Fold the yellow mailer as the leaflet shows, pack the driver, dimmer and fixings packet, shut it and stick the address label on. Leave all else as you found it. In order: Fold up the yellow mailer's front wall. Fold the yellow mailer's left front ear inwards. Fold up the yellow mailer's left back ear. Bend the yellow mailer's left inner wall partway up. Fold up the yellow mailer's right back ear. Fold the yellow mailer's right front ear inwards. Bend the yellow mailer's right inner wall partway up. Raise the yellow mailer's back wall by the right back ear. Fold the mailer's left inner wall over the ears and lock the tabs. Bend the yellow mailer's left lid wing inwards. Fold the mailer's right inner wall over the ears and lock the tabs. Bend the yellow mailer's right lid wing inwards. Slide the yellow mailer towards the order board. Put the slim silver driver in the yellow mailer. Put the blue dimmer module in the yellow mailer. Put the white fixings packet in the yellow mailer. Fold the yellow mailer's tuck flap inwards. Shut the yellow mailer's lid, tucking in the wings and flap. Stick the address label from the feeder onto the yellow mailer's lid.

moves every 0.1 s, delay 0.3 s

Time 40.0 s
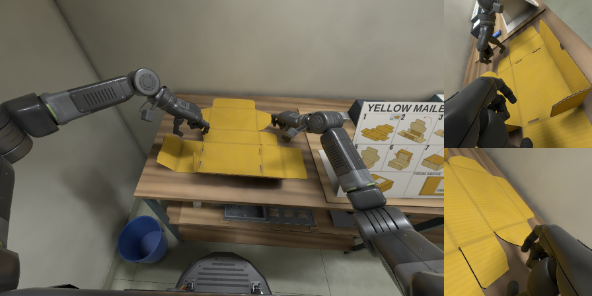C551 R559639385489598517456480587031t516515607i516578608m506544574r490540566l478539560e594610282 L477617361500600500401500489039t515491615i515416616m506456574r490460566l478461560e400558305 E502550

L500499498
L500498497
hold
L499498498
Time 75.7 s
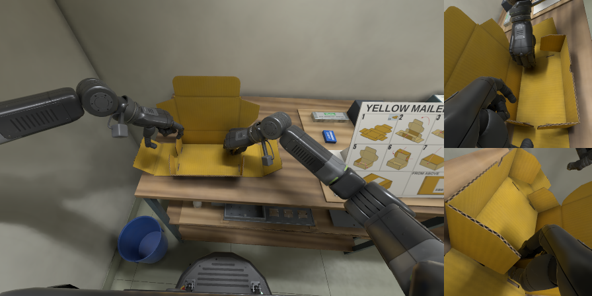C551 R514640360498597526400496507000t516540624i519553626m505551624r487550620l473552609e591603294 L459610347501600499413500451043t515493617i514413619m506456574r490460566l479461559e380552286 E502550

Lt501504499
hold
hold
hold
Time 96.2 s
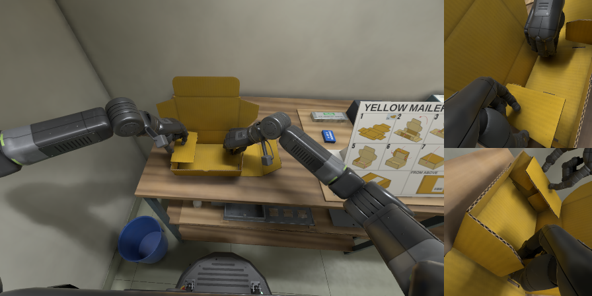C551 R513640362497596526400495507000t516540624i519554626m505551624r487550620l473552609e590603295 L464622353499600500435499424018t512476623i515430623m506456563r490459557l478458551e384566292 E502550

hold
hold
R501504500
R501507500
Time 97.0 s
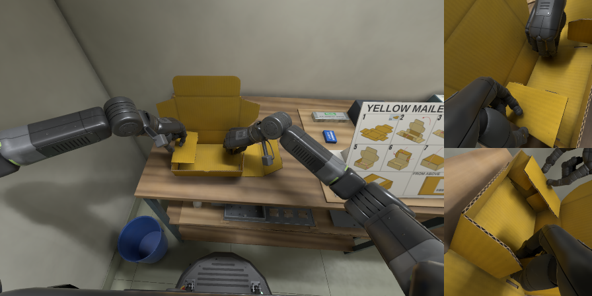C551 R513640360497596526400495507000t516541624i520555626m505552624r487550620l473552609e591603293 L464621351499600500437499422010t512472623i516439623m506456563r490457556l478458551e385566289 E502550

R501518500
R502519500 Lt504494499
hold
R502519500
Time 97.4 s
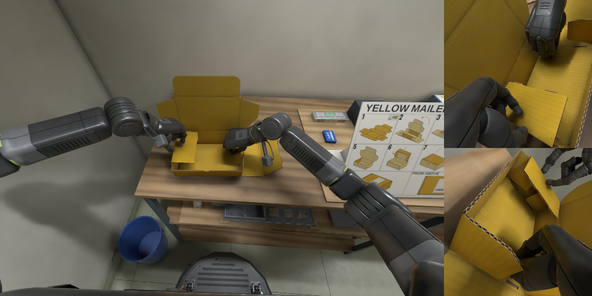C551 R513640361496596527400494507000t516541624i519554626m505551624r487550620l473552609e591603293 L464621351499600500437499422009t512471623i516439623m506456563r490457556l478458551e385566290 E502550

Lt504495499
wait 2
L502502500497496501500t504494498
R502520500 L502501499495493502500
L502501498494491502500t505495499
L502500498494491502500
L501500498494491502500t503500501i500499501m500500502r500501502l500501501
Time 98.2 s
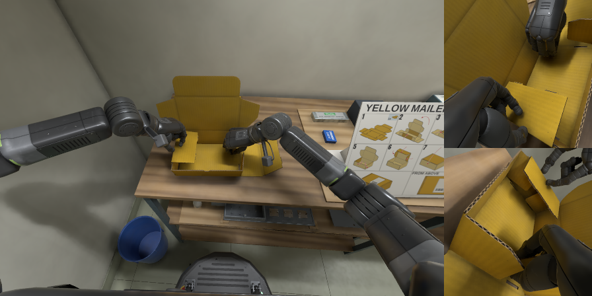C551 R513640361495596527400493507000t516541624i519554626m505551624r487550620l473552609e591604293 L464621351498600499438498421008t511471622i516438623m506455563r490457556l478458551e385566290 E502550

L500500499495491502500t500507502i499493502m500501504r500501504l501502505
L500500499495491502500t499512502i499489502m500501509r500503507l501502508
L500501499495491502500t500509502i499491502m500501506r500502508
L500501499497492501500t500509501i499487501r500501505
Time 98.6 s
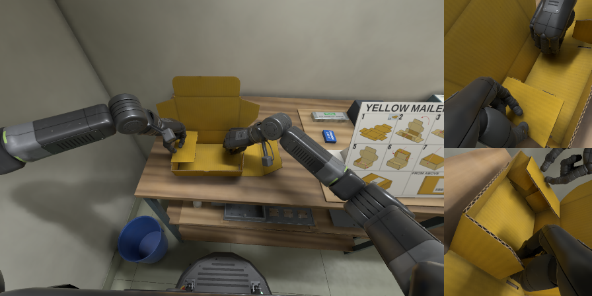C551 R513640361495596527400493507000t516541624i519554626m505551624r487550620l473552609e590604293 L464620349497600491448490415004t516466622i516439623m506456563r490457556l478458551e386566293 E502550

L501502498500492499500t500503501i499491502m500500502l500500502
L501502498501493499500t500506500i499485501m500500502r500500501
L500502498501493499500t500501500i499490501m500500502
L501503498501493499500t500506500i500485500m500500502
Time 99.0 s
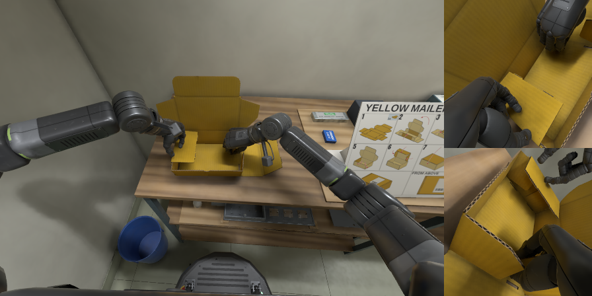C551 R513640361495596527400493507000t516541624i519554626m505551624r487550620l473552609e590604293 L464620348496599485459485410018t515478624i515431625m506457571r490460565l479460559e388565294 E502550

L501503498501492499500t500502500i500491500m500499502
L501503498501493499500t500507500i500486499
L500503498501493499500t500503500i500491499
L500503498501493499500t500507500i500487499
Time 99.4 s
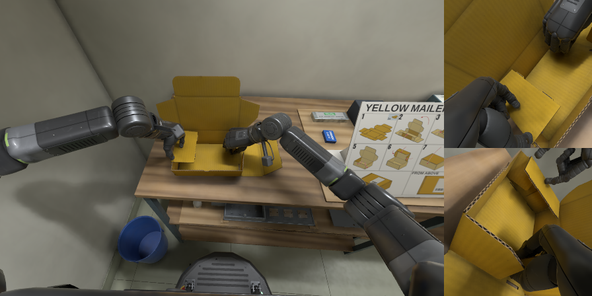C551 R513640361495596527400493507000t516541624i519554626m505551624r487550620l473552609e590604294 L465620346499599487467488406027t515482624i515422626m506457573r490460566l479461560e387566293 E502550

L500503498502494499500t500504500i500492499
L500503498502495499500t500507500i500490499e498500498
L500503498502495499500t500504500i500494500
L501502498502496499500t500506500i501493500
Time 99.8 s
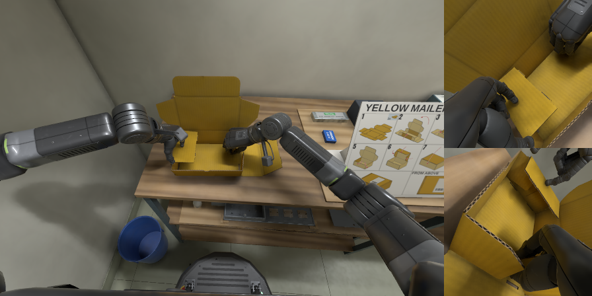C551 R513640361495596527400493507000t516541624i519554626m505551624r487550620l473552609e590604294 L465620344502599490476490403039t515488624i515412625m506456574r490460566l479461560e386567292 E502550

L501502498502496499500i501496500
L500503498503496499500t500506500i501496500
L500503498503496499500t500505500
L501504497504496499500t500505500i500497500
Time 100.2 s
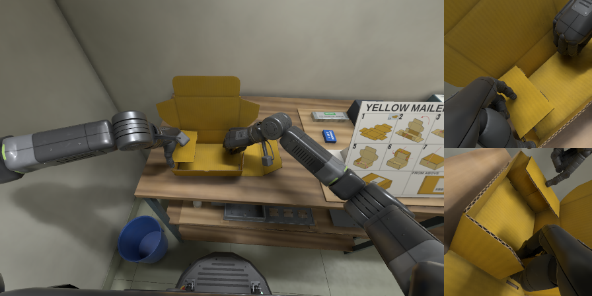C551 R513640361495596527400493507000t516540624i519554626m505551624r487550620l473552609e590604293 L466620342504600494482494402050t515495624i515403624m506456574r490460566l479461560e386568291 E502550

L501505497507496498500t500504500
L501507497512497498500i500500501
L501509498516497498500t500499500i500505501
L501508500516498498500t500496501i500508502m500500499
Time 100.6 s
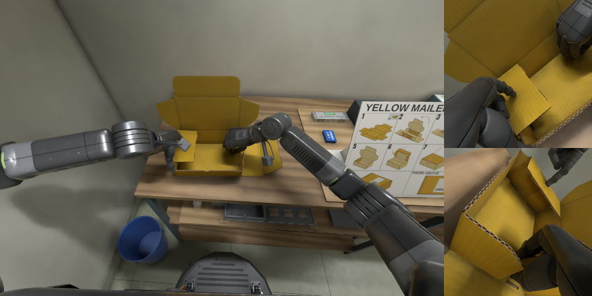C551 R513640361495596527400493507000t516540624i519554626m505551624r487550620l473552609e590604293 L466621341506600498487499401058t515500624i516399624m506456574r490460566l479461560e385569290 E502550

L501506502513499498500t500491501i500513502m500500497r500499498l500500498
L501504504508501499500t500487501i500517503r500500497
L501503505505502500500m500500497l501500497
L500503505503502500500t501487500i501515501m500500497r500500497
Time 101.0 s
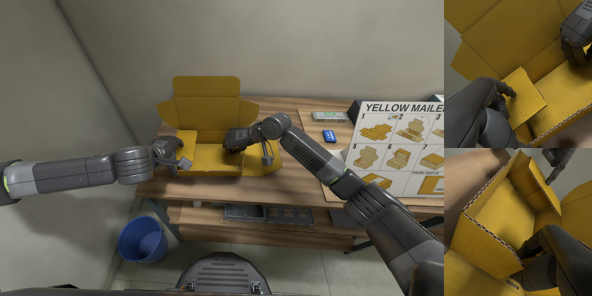C551 R513640361495596527400493507000t516540624i519554626m505551624r487550620l473552609e590604293 L466623340508598519492520402059t515502625i515399625m506456574r490460566l479461560e384575286 E502550

L500503505503502499500m500500497r500500497l501499498
L500503506502502499500t501490499i501512499m500500497r500500497l500500498
L500503506501502500500t501491499i501511499m500500497r500500497l500500498
L500503506499502502500t501489498i501512498m500500497l500500498
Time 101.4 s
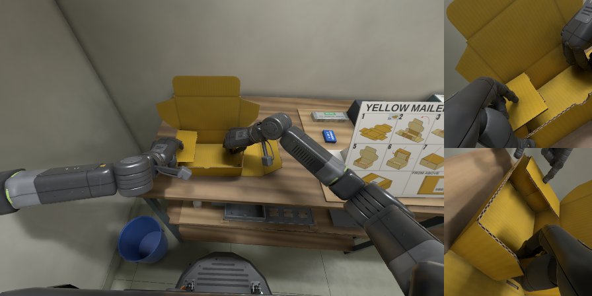C551 R513640361495596527400493507000t516541624i519554626m505551624r487550620l473552609e590604293 L467624341510595529491530405041t515490626i515412627m506456570r490460562l479461557e383577284 E502550

L501504506496503503500t501486497i501515497m500500497r500499497l500499498
L502505506491503506500t500486497m500500497l500499498e506491513
L502507507487502508500t500490499i499507499l500499498e512489520
L502506507489501507500t500494499i499500500m500499499r499499499
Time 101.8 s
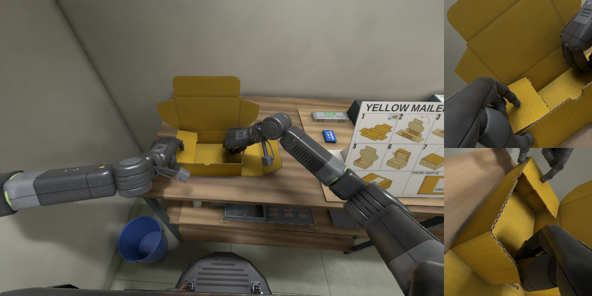C551 R513640361495596527400493507000t516541624i519554626m505551624r487550620l473552609e590604294 L467624342511595531488532406030t515483625i516421626m506456566r491460559l479460554e383577283 E502550

Lt501496500i499497501m500499501r499498500
Lt501497500i500495501m500500502r499499502l500500501
L499502504t501498500m500501504r500500503l501501503
Li500496500m500501504r500501504
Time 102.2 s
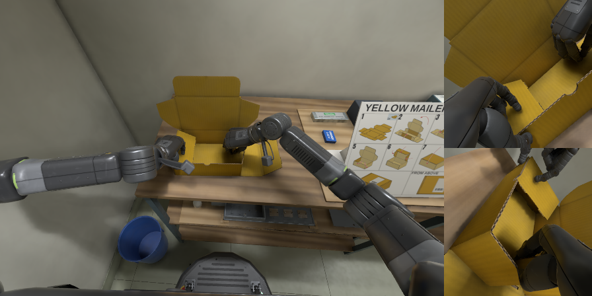C551 R513640362495596527400493507000t516541624i519554626m505551624r487550620l473552609e590604294 L468626343503598517483518403024t514482624i516430624m506456564r490459557l478459552e386574289 E502550

L498502503499501500500t500499500i499496500l501501502
L496502500497504501500t500503500i499493500m500500504r500501503l501501502
L494502499496507501500m500500505r500502503l501502503
L493501499496511501500t500510500i500490500m500500505r500502503
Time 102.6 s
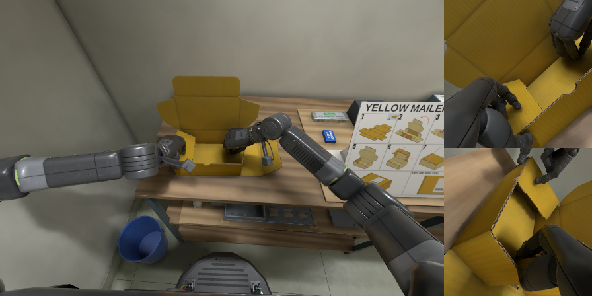C551 R513640362495596527400493507000t516541624i519554626m505551624r487550620l473552609e590604294 L468626343503599516482516403026t515483624i516426625m506456567r490458560l479460554e386574289 E502550

L492501501497514501500t500504500i500496500r500500502l500500502
L492501503497517501500t500508500i500491500r500500502l500500501
L492502504498518501500t500502500i499496500l500500501
L493501505498518500500t500506500i499492500r500500502l500500501
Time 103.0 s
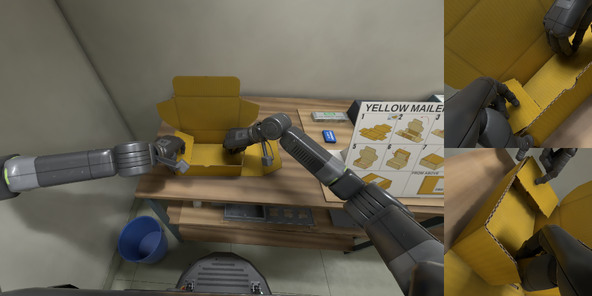C551 R513640361495596527400493507000t516541624i519554626m505551624r487550620l473552609e590604294 L466626341503599512473513404034t515487624i515419625m506456573r490460564l479462557e383571287 E502550

L495501506499515500500t500502500i499498500
L497501507500511500500t500501500l500499501
L499501507500509500500t500499500i500502500
L499501506500508499500t500494500i500507501m500500499r500499499l500499500
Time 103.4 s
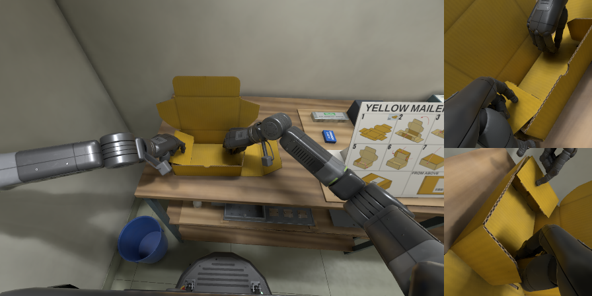C551 R513640361495596527400493507000t516541624i519554626m505551624r487550620l473552609e590604294 L463626341504599509453510412044t515493624i515412625m506456574r490460565l479462559e379566283 E502550

L499501506500507499500t501488500i501512501m500500497r500500497l501500497
L500501506500506500500t501483499i501517500l501500497
L501501507t501484499i501517499m500500497r500500497
L503501507499499501500t502484498i501517498m500500497r500500497l501500497
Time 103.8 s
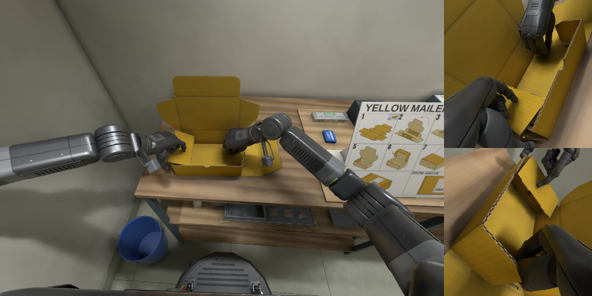C551 R513640361495596527400493507000t516541624i519554626m505551624r487550620l473552609e590604293 L462626343506599509439511422044t515493624i515411625m506456574r490460566l479461559e378564282 E502550

L503501507498497501500t502483497i501516497m500500497r500500497
L503501508498496501500t502488498i501510498m500500497r500500497
L503501507497495503500t502492499i500506499m500500499r500499499
L503501507494492506500t502498500i499499500m500500502r500500502l500500501
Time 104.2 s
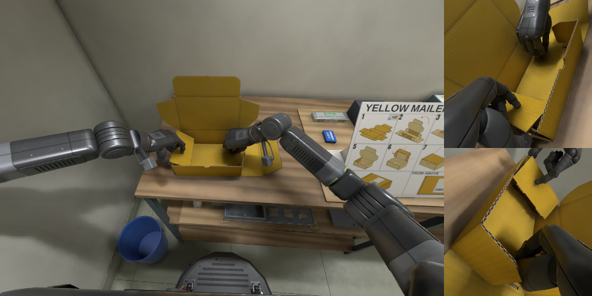C551 R513640361495596527400493507000t516540624i519554626m505551624r487550620l473552609e590604293 L462626345507599509435511425026t514482624i516424626m506456570r490460563l479461557e379563283 E502550

L503501507494492507500t502504501i498492501m500500506r500499503l500501502e512497517
L502501506496495505500t503505500i498490501m500500506r500500504l500499504e507496511
Lt504503500i498490501r499499503l500500503
Lt504501500i498494500r499500502l500500503
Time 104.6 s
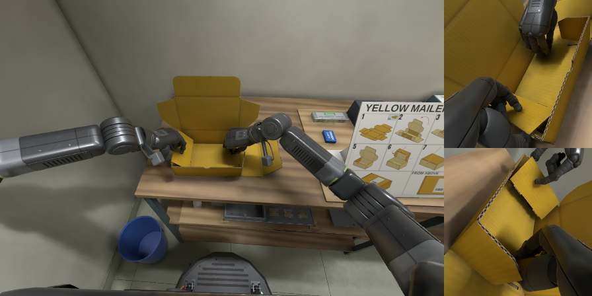C551 R513640362495596527400493507000t516541624i519554626m505551624r487550620l473552609e590604294 L464626347502600504440505420020t512480624i517432624m506456568r491460561l479461555e381564287 E502550

Lt505500500i499496500r500500502
Li499498500
hold
Lt502496500i500503500
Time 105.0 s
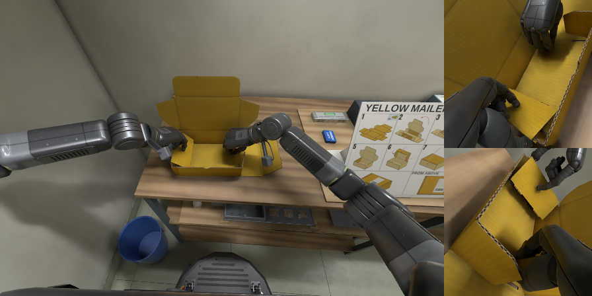C551 R513640361495596527400493507000t516541624i519554626m505551624r487550620l473552609e590604293 L464626347498600501443500418031t513485624i515421625m506456574r490459565l479461559e383563289 E502550

L501502502t502491499i501508499m500500498r500500498l500499498
Lt502486499i501513499m500500497r500500497l501500497
Li501513499m500500497l501500497
Lt503488499i501509499m500500497r500500497l501500497
Lt503492499i500505499m500500497r500500497
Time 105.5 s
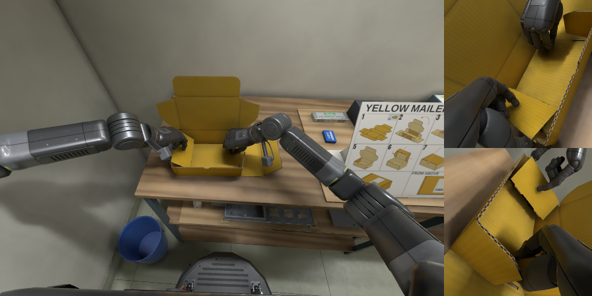C551 R513640361495596527400493507000t516540624i519554626m505551624r487550620l473552609e590604293 L464626347498600501443500418032t513485624i515420625m506456574r490460566l479461559e383563289 E502550

L500503503499499500500t503493499i500503499m500500497l500500498
L499505506496498501500t503492499i500504499m500500497r500500497l500500498
L498508509493499503500t503490499i500506500m500500497
L497509509494502503500t504484498i500511499m500500497r499499497l500499498
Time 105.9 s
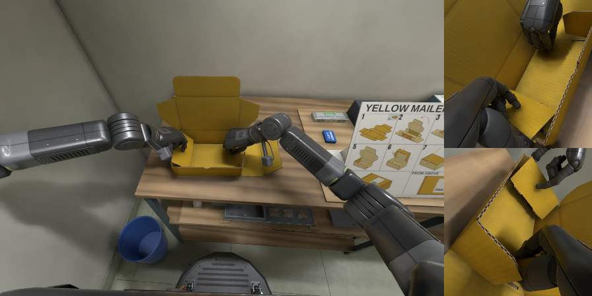C551 R513640361495596527400493507000t516540624i519554626m505551624r487550620l473552609e590604293 L464626347498600501443500418027t512482624i516425625m506456570r490460562l479461556e383563290 E502550

L496511508496505503500t504483497i500510498m500500497
L495512507498507502500t505480497i500512498m500499498
L495513507499508501500t505480496m500499498r500499498l500499499
L494514506499510501500
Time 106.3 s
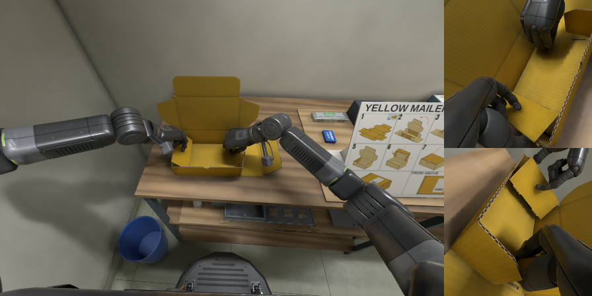C551 R513640362495596527401493507000t516541624i519554626m505551624r487550620l473552609e590604294 L464627349497600496442495419024t511482624i517430624m506456566r490460559l479460553e385562292 E502550

L494514506498510502500
L494514505497507503500t505488498i499501500r500498499
Lt504494500i498496502m500500502r500499501l500500501
Li498495502m500501503r500500503l500501502
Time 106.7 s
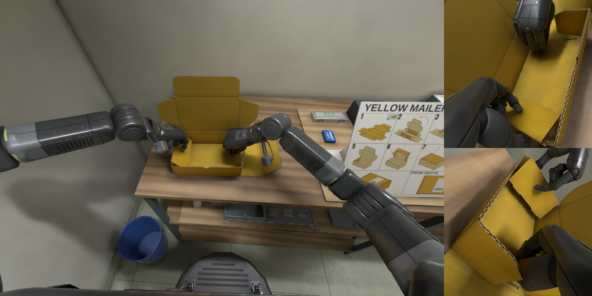C551 R513640362495596527401493507000t516541624i519554626m505551624r487550620l473552609e590604294 L464628351497600497432496427018t511478624i517436623m506455563r490459557l478459552e385562293 E502550

Lm500501504l501501503
hold
L495509501499499501500m500500502r500501502
L495507500500501501500
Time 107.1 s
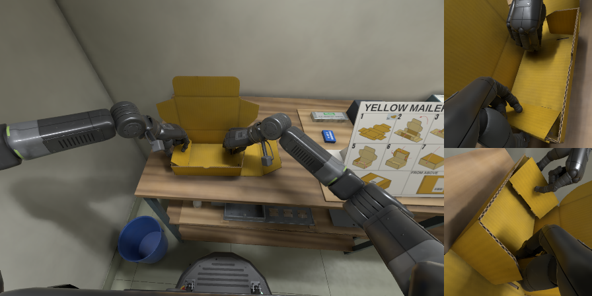C551 R512640362495596527401493507000t516541624i519554626m505551624r487550620l473552609e590604294 L463629352496600496427495432019t511478624i517433624m506455565r490458558l478459552e386562294 E502550

L496505499500503500500m500500502l500500501
L498504498500503500500t504498499i499500500m500500503r500500502l500500502
L499502498500503499500t504504500i499497500m500500505r500502503l500500503
L500500497500503499500t503505501i499497501m500500505r500502504l500500503
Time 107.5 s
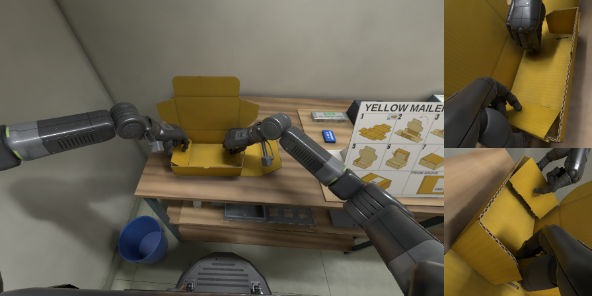C551 R513640362495596527401493507000t516541624i519554626m505551624r487550620l473552609e590604294 L463629351496600497426495433019t512477624i517430625m506456568r490459560l479460555e385562293 E502550

L500499497501502499500t503508501i499495501r500501503
L500499497501500500500i499496500
L500501497500498500500t501505500i500495500r500499501l500501501
L500501497500496499500t500503500i500496500
